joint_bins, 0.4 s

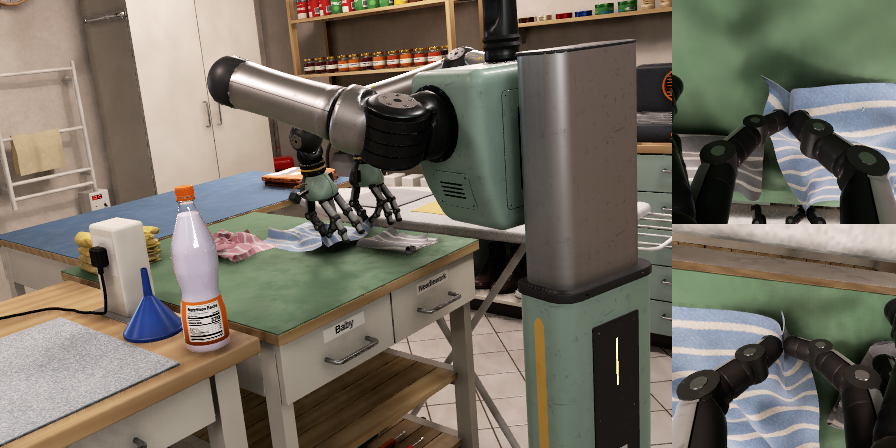R joints 104 4 -126 53 -68 35 -65, 670 -91 897, -3 6 -100, -90 -44 1, 0, tips 0 -10 144, 23 78 145, 0 7 145, -23 78 145. L joints 111 28 -115 99 -64 16 -2, 557 107 923, 4 -14 -99, 96 29 0, 0, tips 0 12 146, 23 -78 145, 0 -4 148, -23 -87 141. Torso joints 685. Base. Camera -897 942 1347, 84 -50 -24, -53 -84 -10

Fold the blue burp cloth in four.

144 130 135 131 115 138 132 0 128 128 128 128 128 128 128 128 128 128 128 128 141 127 131 115 116 147 112 1 128 128 128 128 128 128 128 128 128 128 128 128 128 128 128 128
